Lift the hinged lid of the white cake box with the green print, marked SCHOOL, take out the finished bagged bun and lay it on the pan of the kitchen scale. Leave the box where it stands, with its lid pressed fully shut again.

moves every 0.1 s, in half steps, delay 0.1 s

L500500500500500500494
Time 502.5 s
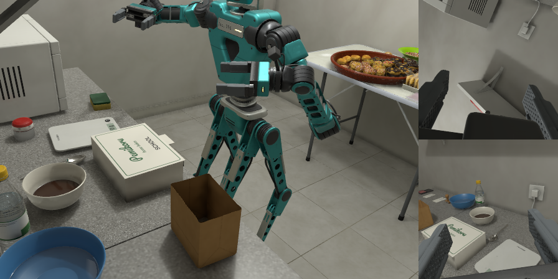C529 R434573584472507404405487527094e440591706 L509587498401507515487523404094e598634529

L495508504490502497500
L488522507477502493485
L482534509463504488500
L476542511452504483490
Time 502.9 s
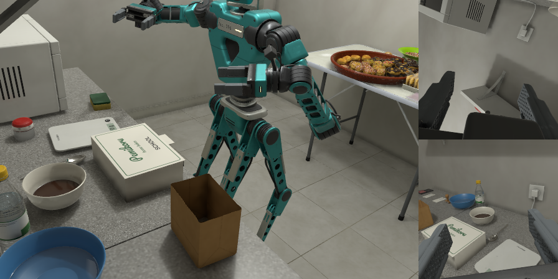C529 R434573584472507404405487527094e440591706 L507591499402514515486508401079e599634528

L473548511448504481500
L474548512447506483491
L476548511446506481500
L474546509447506480491
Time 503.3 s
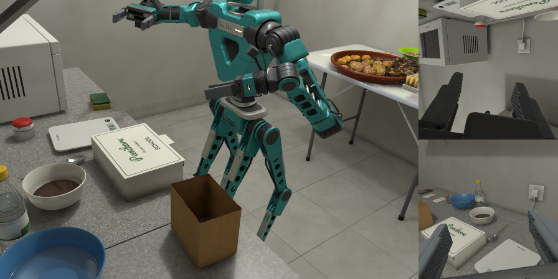C529 R434573584472507404405487527094e440591706 L501600501405530510482474405062e600632527

L474546509448506481500
L476546508448504484492
L476546508447504483500
L474546505447506483495
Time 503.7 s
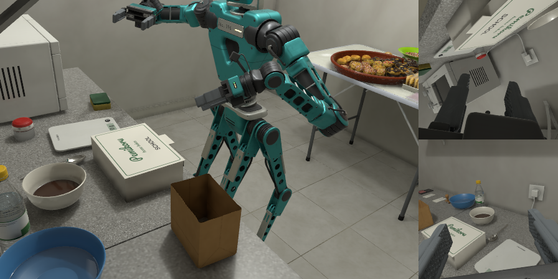C529 R434573584472507404405487527094e440591706 L496611503411545498472441424046e602629524

L472544503448506481500
L474544502448504481500
L475542504447504483500
L476540508448506481500
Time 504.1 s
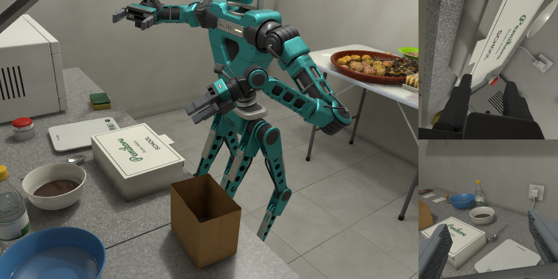C529 R434573584472507404405487527094e440591706 L489622504418553479458419458041e601624519

L483530510458504487500
L490520507471502492500
L494510505484502495500
L497504502
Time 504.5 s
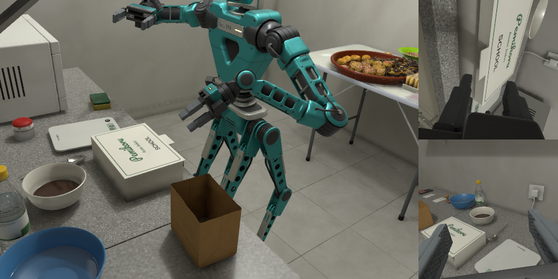C529 R434573584472507404405487527094e440591706 L486627506421553468452415479041e598625518

hold
hold
L499502498
L488514494
L474526489
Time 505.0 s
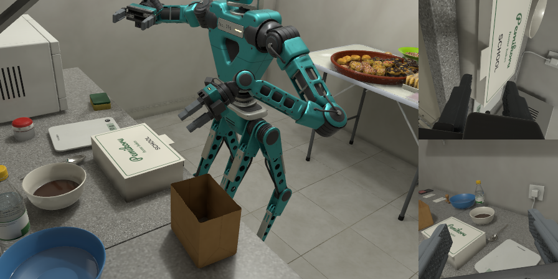C529 R434573584472507404405487527094e440591706 L486627506421553468451415480041e597625518

L465536487500498500500
L459542486
L458534484
L461520485
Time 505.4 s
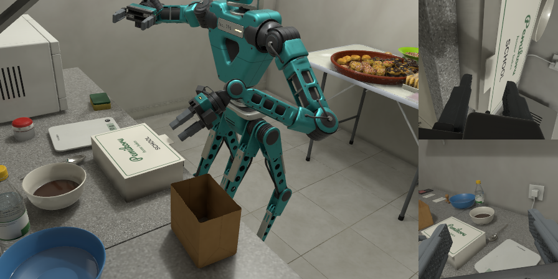C529 R434573584472507404405487527094e440591706 L478635504422553467451415480041e591631519

L470502487
L481488492
L489472496500498500500
L495458496500496500500
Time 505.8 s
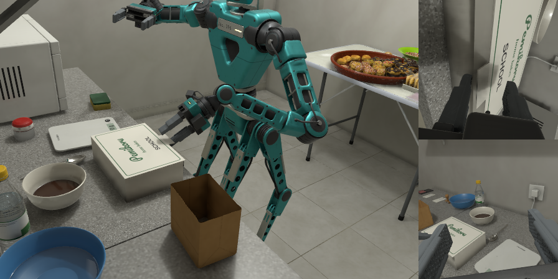C529 R434573584472507404405487527094e440591706 L471636501422553467451415480041e583633517

L495436496500496500500
L490420493500494500500
L482412486500492503500e437484473
L474410482500492503500e424482472
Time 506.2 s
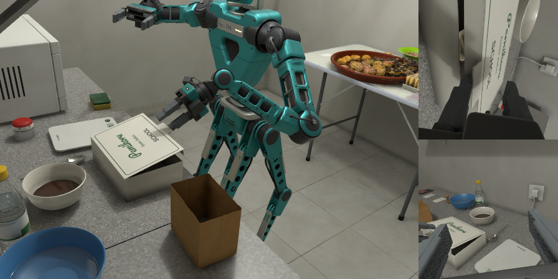C529 R434573584472507404405487527094e440591706 L469620499423553464452415478041e572629511

L466416475500494500500e418472472
L457420470500492500500
L449426466498492501500
L444434462498492501500
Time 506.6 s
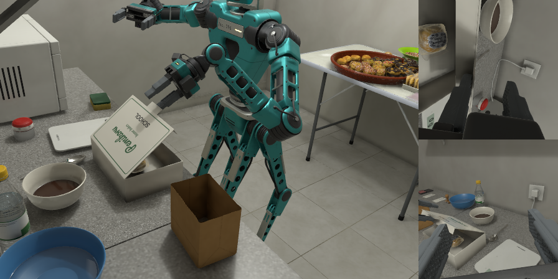C529 R434573584472507404405487527094e440591706 L462604494425552460454415475041e558624507

L437444457500492503500
L432452454500492503500e427464500
L430460450498492501500e429464506
L427470450498492501500e443456501
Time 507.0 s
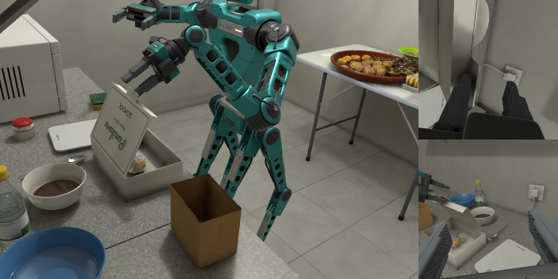C529 R434573584472507404405487527094e441591706 L447590484427551454457414472041e537613505

L431482452498494501500e461446492
L440492457498494501500e476450491
L459498469e482468496
L476502481500498503500e488488501
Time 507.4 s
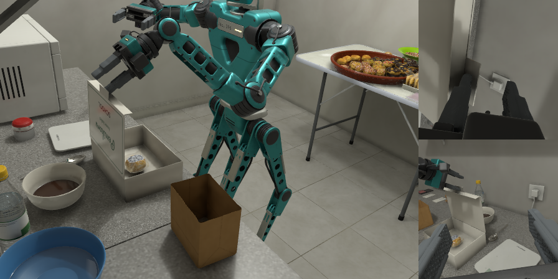C529 R434573584472507404405487527094e440591706 L433586475430551451458414471041e530603504

L488502491
hold
hold
L513492510499502498500
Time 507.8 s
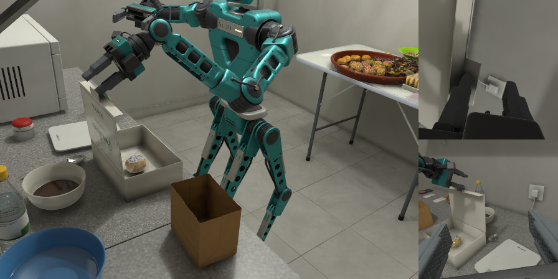C529 R434573584472507404405487527094e440591706 L430586472429550450459413471041e528602504

L528482521498504497503
L544482532494512489500
L551494537491520482510
L540516533488530474500
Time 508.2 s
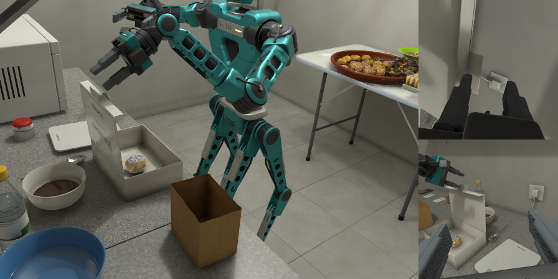C529 R434573584472507404405487527094e440591706 L436583477429552452455415475044e532601502

L528538524486538468506
L523550520483542465500
L524552519483542465507
L524550519483540465500
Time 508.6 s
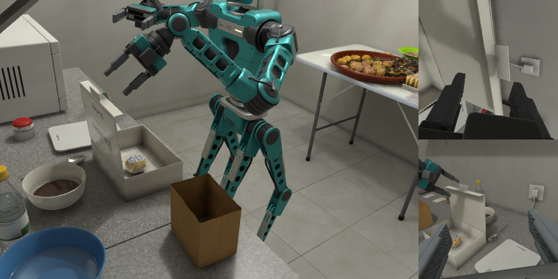C529 R434573584472507404405487527094e440591706 L443590483431563464433426499057e540600499

L525550516485540466507e512500496
L522554516485540466500
L524560515483540465506
L522564513483540465500
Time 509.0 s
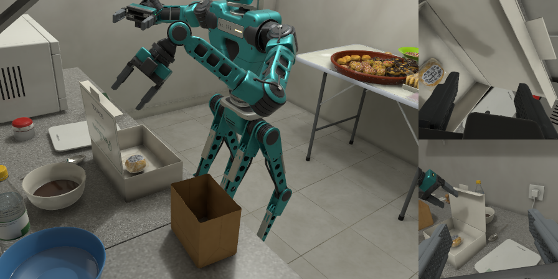C529 R434573584472507404405487527094e440591706 L449602487440576476421447531071e543600498

L521568512483540465506
L520572510485540466500
L519574508485540466505
L518574507485538466500
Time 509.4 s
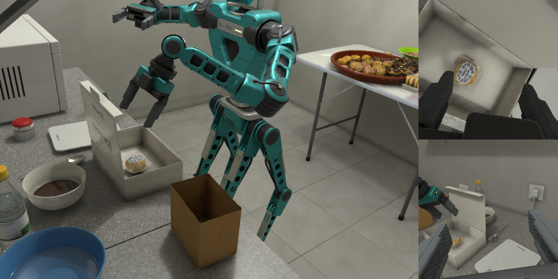C529 R434573584472507404405487527094e440591706 L454619490457588482427477564087e545601498

L516568508484536469500
L512550506487526477500
L508530504494516485500
L504514502498508494500
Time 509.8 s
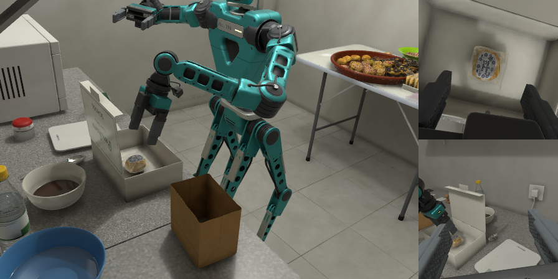C529 R434573584472507404405487527094e440591706 L457632491471594481441499581088e543601498

L500504500499502498503
L500500500
hold
hold
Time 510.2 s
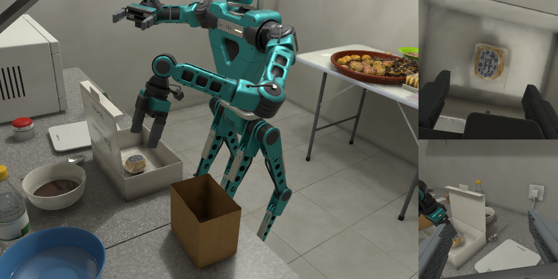C529 R434573584472507404405487527094e440591706 L457633491473594481443500582091e543602498

hold
L493520498
L488540494
L483558490e491524512
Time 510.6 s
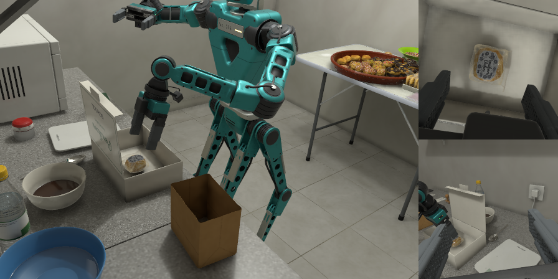C529 R434573584472507404405487527094e440591706 L456636491473594481443500582091e543602498

L482564489e491528514
L483558490e490524513
L486548491
L490538493
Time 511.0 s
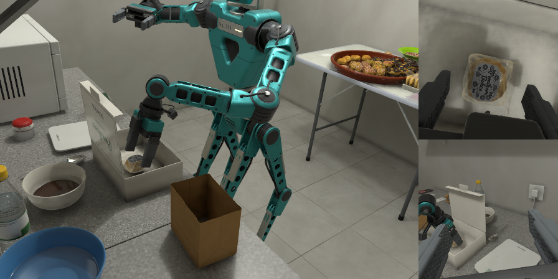C529 R434573584472507404405487527094e440591706 L452650488473594481443500582091e540608502

L492526493
L496514498
hold
hold
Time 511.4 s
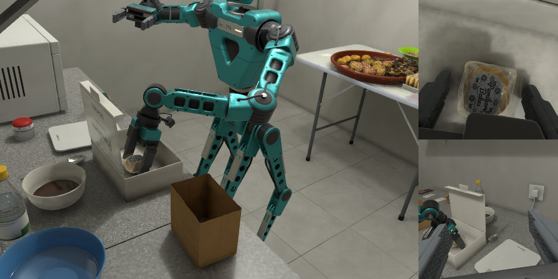C529 R434573584472507404405487527094e440591706 L451654487473594481443500582091e539609502

L500498500500500500460
L502500499500500500460
L500500500500500500460
L500500500500500500466
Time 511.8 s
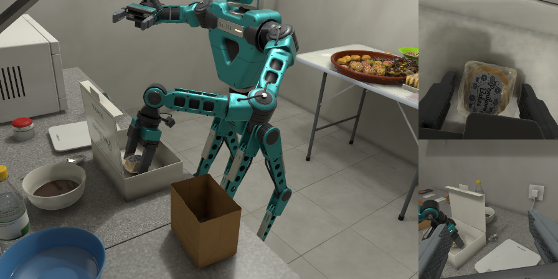C529 R434573584472507404405487527094e440591706 L451654487473594481443500582074e540609502

hold
hold
hold
hold
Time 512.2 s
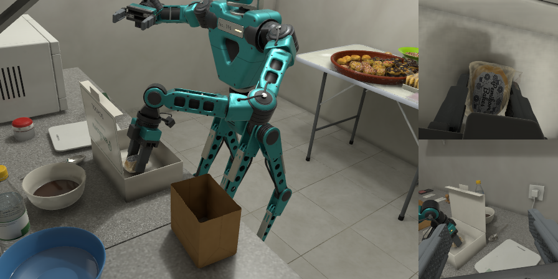C529 R434573584472507404405487527094e440591706 L451654487473594481443500582047e540609502

L500496500
L501482502
L504462505
L506444508
L506432511
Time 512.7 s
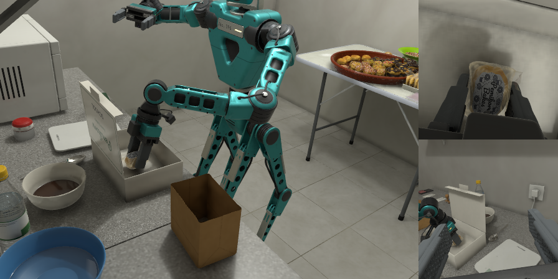C529 R434573584472507404405487527094e440591706 L452648488473594481443500582047e540606501

L505430516
L503434520
L502450519
L500470513
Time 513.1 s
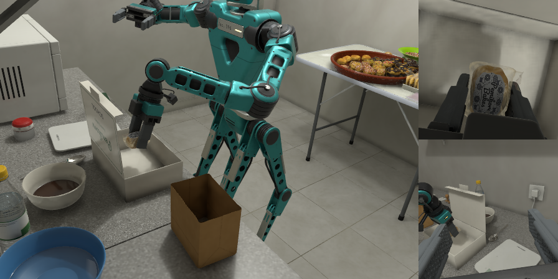C529 R434573584472507404405487527094e440591706 L453635491472594480443500582047e539602500

L499488506
hold
hold
L485500514500504500500
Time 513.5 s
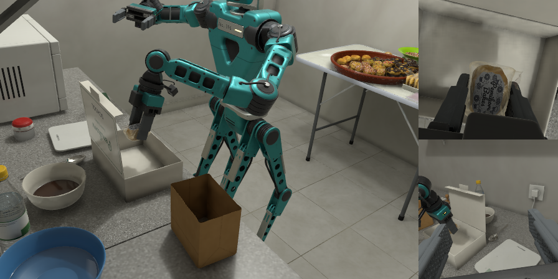C529 R434573584472507404405487527094e440591706 L453631493473594481443500582047e538600500

L469500531501510502500
L451498552500516503500e456506521
L436498568498520501500
L428500580498522501500
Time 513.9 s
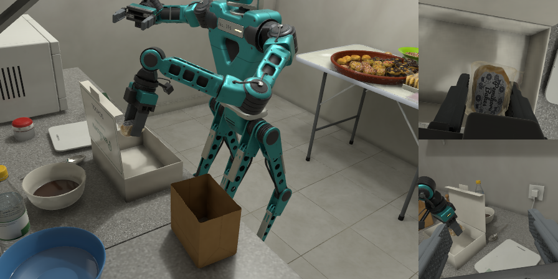C529 R434573584472507404405487527094e440591706 L446630500470594483449500586047e533601502

L423500584500524503500
L419502582500524503500
L418508577500522503500
L418522564498518501500e433496561
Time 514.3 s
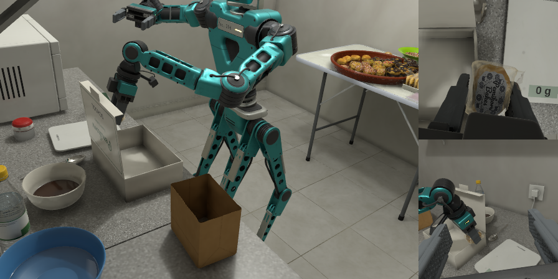C529 R434573584472507404405487527094e441591706 L427631520466594489467500594047e514599514

L417534550498514501500e436500568
L419542542500510503500
L428546534500508503500
L453554521
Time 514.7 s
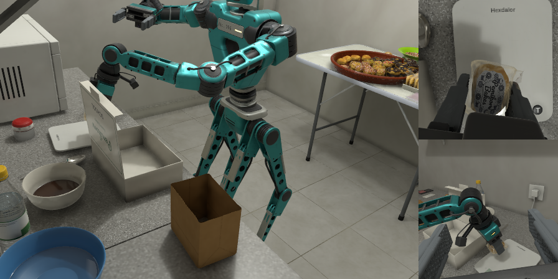C529 R434573584472507404405487527094e440591706 L411638530465593491476500597047e503598526

L476556505500502503500
L492544496
L499528498
L500512500500500500500
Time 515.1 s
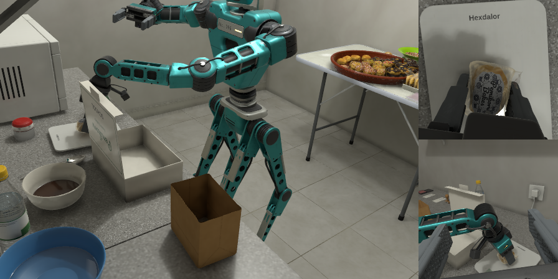C529 R434573584472507404405487527094e440591706 L405649533464593492478500598047e498600535

hold
hold
hold
L500502500500500500524
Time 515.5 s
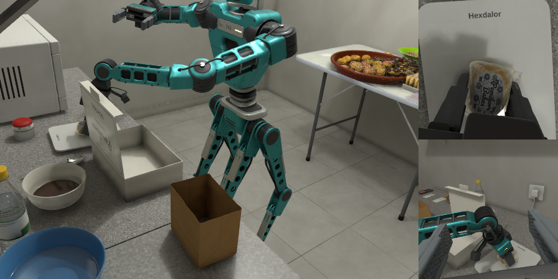C529 R434573584472507404405487527094e440591706 L405650533464593492478500598047e498600535

hold
hold
hold
hold
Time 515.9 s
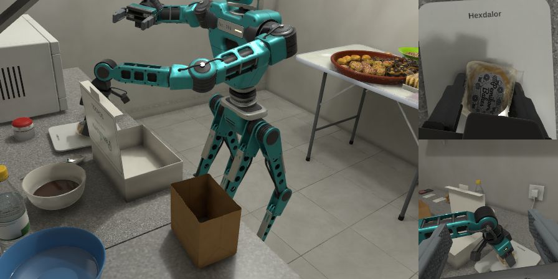C529 R434573584472507404405487527094e440591706 L405650533464593492478500598058e498600535

hold
L502488499
L503468500
L507442500
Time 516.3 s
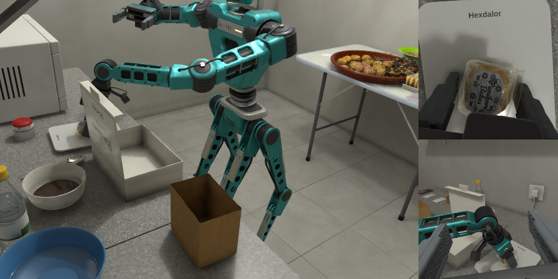C529 R434573584472507404405487527094e440591706 L405649533464593492478500598071e498599535

L510420497498498501500
L517408482498494504491
L528400461497490510500e529478448
L537398442494486515481e540484440
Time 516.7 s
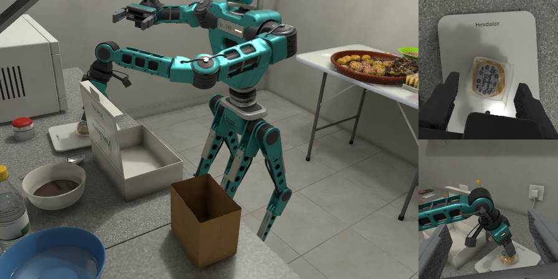C529 R434573584472507404405487527094e440591706 L407633531463592490476501597071e500594529

L542398433492484516500e547480439
L543400427492484519481e547476442
L540400424492482519500e545474451
L541406419492482516490
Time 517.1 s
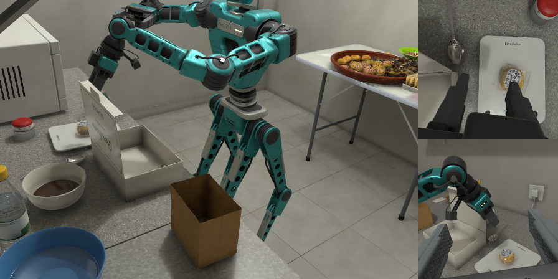C529 R434573584472507404405487527094e441591706 L416610517453586481465502594043e510589515

L539410413492482516500
L536418405493484518490
L532428400492484516500
L529436395492484516491
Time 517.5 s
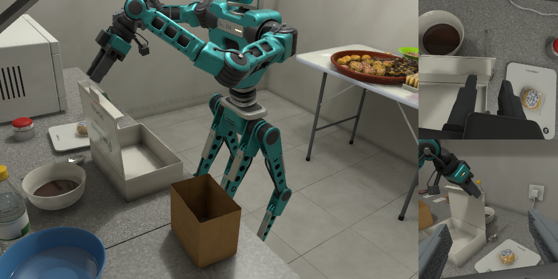C529 R434573584472507404405487527094e441591706 L426588495444576468451501587024e521581505

L524444392492486516500e527484482
L510472404494488512500e512494493
L485514431498492507500
L470542457
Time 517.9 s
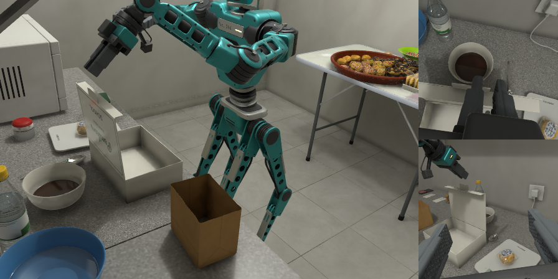C529 R435573584472507404405487527094e440591706 L429579475441569459443500582016e525579503

L469554473498500501500
L476548485
L488538494
L497522500
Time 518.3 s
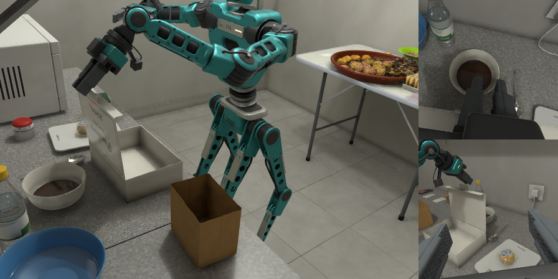C529 R434573584472507404405487527094e440591706 L423590468440568458443500582016e522583505

L500510500
hold
hold
hold
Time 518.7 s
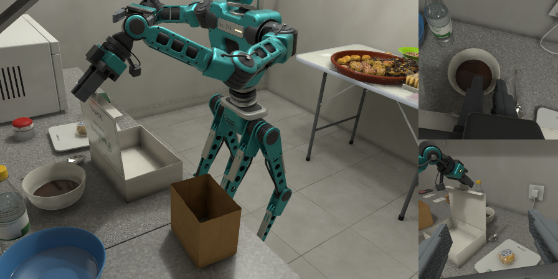C529 R434573584472507404405487527094e440591706 L423592467440568458442500582016e522583505

L517498512502500496500
L537496525506500491500
L556498538509500486500
L571504547514500482500
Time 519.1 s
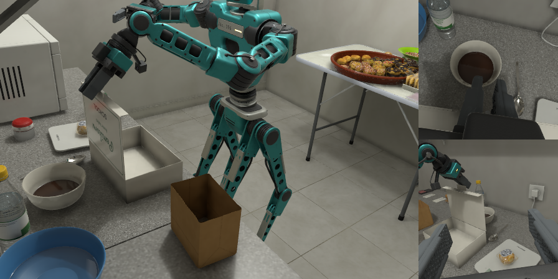C529 R434573584472507404405487527094e440591706 L428591471443572460442500582016e525584503

L578516554516498478500e534514485
L582528556517498477500
L579540555519500476500
L576552550519500476500
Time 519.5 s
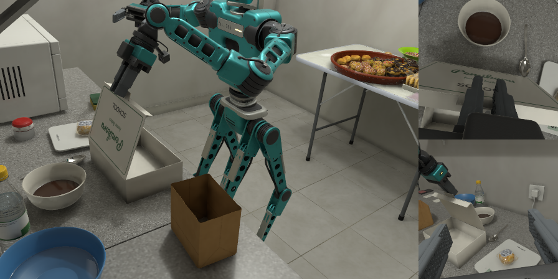C529 R434573584472507404405487527094e441591706 L446595483456584468442500581016e532586499

L564566545516500478500
L553578537514500482500
L542586529509500488500
L530590520
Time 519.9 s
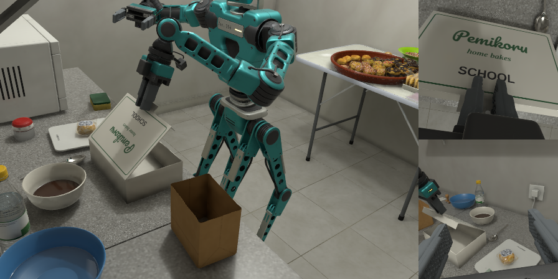C529 R434573584472507404405487527094e441591706 L460613492469593478442500581016e543594497

L517590512e534546502
L508584507
L504564502
L503544500
